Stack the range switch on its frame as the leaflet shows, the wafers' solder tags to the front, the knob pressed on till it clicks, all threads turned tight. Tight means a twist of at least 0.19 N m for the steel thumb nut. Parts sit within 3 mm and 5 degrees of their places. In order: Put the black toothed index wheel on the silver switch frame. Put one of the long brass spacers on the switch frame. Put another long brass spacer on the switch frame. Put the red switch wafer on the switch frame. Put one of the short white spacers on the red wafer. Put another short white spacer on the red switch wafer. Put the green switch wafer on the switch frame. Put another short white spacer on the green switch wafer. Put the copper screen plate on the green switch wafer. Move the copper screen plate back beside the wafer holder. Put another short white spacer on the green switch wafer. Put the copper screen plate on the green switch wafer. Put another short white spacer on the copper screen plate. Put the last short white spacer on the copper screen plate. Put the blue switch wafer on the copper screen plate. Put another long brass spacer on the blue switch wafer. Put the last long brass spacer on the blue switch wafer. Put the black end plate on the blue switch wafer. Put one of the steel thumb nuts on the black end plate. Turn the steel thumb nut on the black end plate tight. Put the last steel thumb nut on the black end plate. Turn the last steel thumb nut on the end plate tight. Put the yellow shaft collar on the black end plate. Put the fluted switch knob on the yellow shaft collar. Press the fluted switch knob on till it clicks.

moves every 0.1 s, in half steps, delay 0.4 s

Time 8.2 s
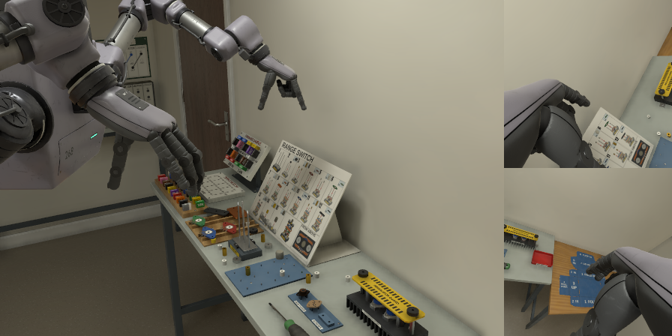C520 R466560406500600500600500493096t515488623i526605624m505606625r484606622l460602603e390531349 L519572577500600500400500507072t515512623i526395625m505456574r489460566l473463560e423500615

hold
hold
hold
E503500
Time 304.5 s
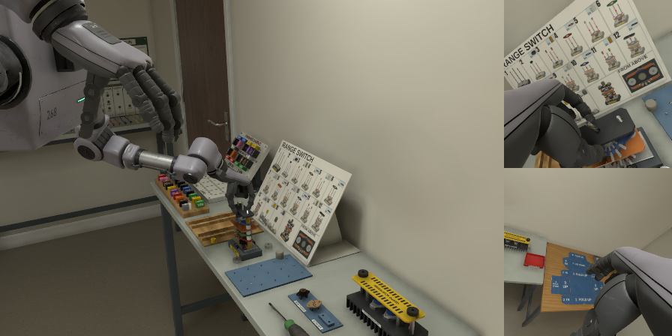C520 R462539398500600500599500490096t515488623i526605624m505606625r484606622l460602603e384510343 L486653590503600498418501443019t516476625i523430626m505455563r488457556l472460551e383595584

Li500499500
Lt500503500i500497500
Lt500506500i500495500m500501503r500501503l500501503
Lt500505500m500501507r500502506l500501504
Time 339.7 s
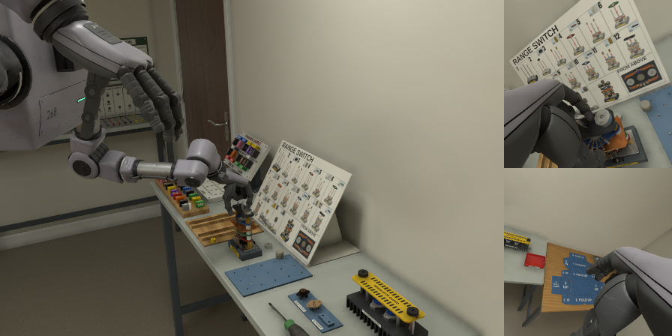C520 R462539399500600500600500490096t515488623i526605624m505606625r484606622l460602603e384510343 L485650581502600501425502434026t515482624i523425625m505457574r489460566l473462559e383603569

Li499507500
Li499509500
Li499510499
L503502489i499511499
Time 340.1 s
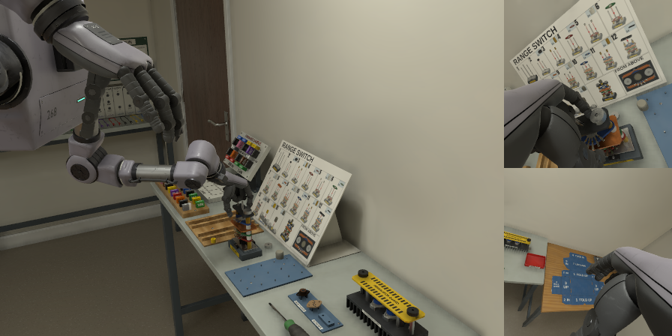C520 R462539399500600500600500490096t515488623i526605624m505606625r484606622l460602603e384510343 L484650579501600502426502433029t515482624i523420626m505457574r489460566l473462559e383605565

L503502489i499512498
Li499513498
L507502488i499514498
L510502488i499515498
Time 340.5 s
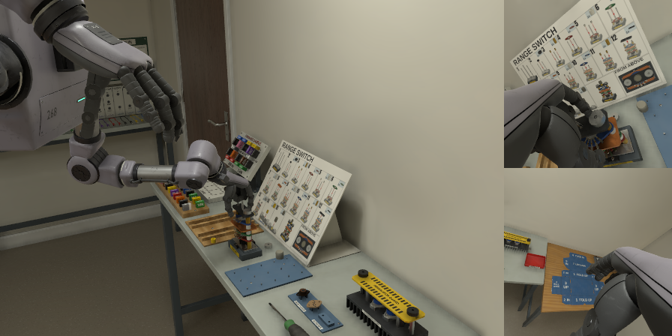C520 R462539399500600500600500490096t515488623i526605624m505606625r484606622l460602603e384510343 L485650579501600502426502433029t515482624i523420626m505457574r489460566l473462559e384605564

Li499515498
Li499516498
hold
Li499517497
hold
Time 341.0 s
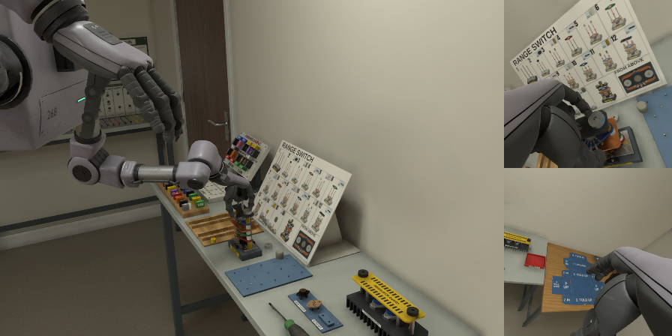C520 R462539399500600500600500490096t515488623i526605624m505606625r484606622l460602603e384510343 L486650579501600502426503432028t515482624i523421626m505457574r489460566l473462559e385605563

Li499517497
Li498518496
L505502485
L508502485i498519496
hold
Li498519496
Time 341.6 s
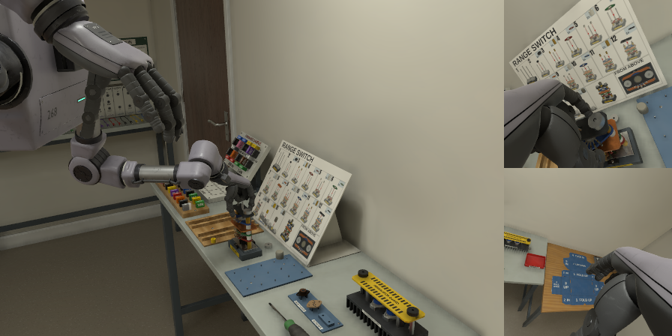C520 R462539399500600500600500490096t515488623i526605624m505606625r484606622l460602603e384510343 L486650579501600502426503433027t515482624i523422626m505457574r489460566l473462559e385605563

hold
Li498520496
hold
L503502486
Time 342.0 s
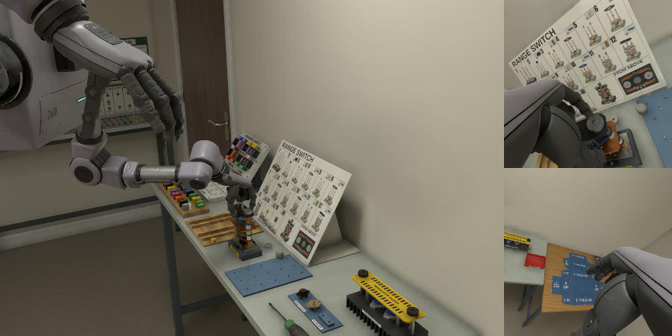C520 R462539399500600500600500490096t515488623i526605624m505606625r484606622l460602603e384510343 L487650579501600502426503433027t515482624i523423626m505457574r489460566l473462559e386606563

L505502485i498521495
hold
L500502486
hold
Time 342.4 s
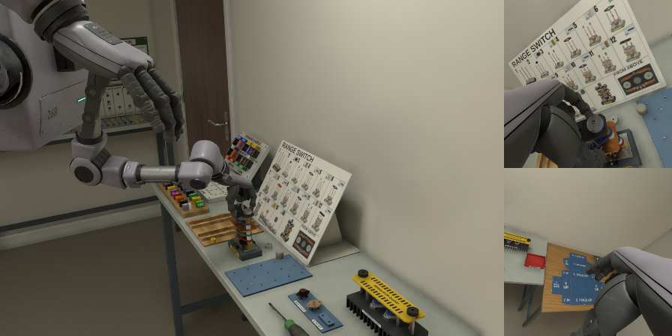C520 R462539399500600500600500490096t515488623i526605624m505606625r484606622l460602603e384510343 L487650579501600502426503433027t515482624i523424626m505457574r489460566l473462559e386606563

hold
hold
Li498521495
L502502490
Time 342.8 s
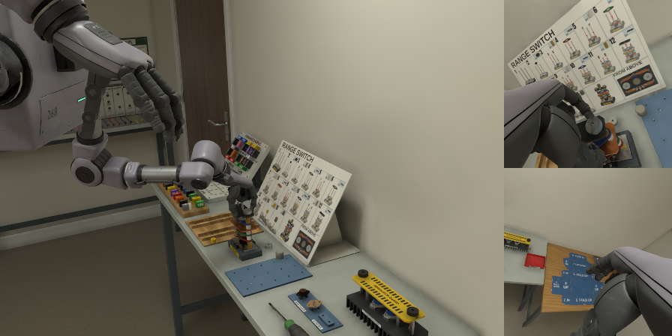C520 R462539399500600500600500490096t515488623i526605624m505606625r484606622l460602603e384510343 L488650579501600502426503433026t515482624i523425626m505457574r489460566l473462559e387606562

L507502499
L510498505
L508492506
L508474503500500500500i499513496
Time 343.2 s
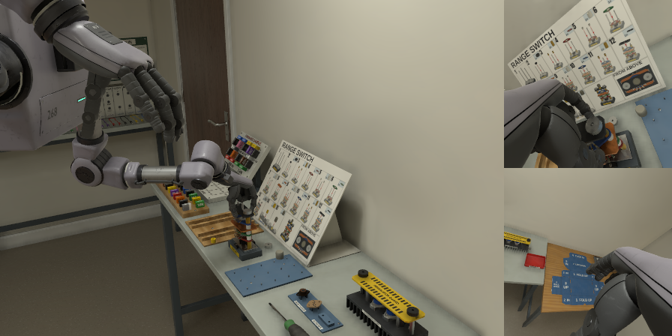C520 R462539399500600500600500490096t515488623i526605624m505606625r484606622l460602603e384510343 L488650579501600502426503433026t515482624i523425626m505457574r489460566l473462559e387606562

L509450497501496501500i499510496
L511434495503490503500t500497500i500496501
L520426495506480503500i501487504
L523434495507476504500i501487504
